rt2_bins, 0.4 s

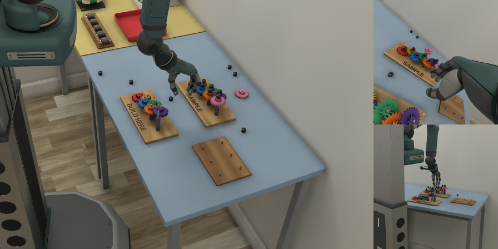R 466 87 125, 0 -2 -100, 98 20 0, 29, tips 15 25 124, 24 69 125, 6 69 125. Base. Camera 280 -1133 1096, 12 73 -67, 99 -12 6

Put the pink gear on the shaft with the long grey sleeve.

0 198 159 125 129 128 135 177 128 128 128 128 128 128 128 128 128 128 128 128
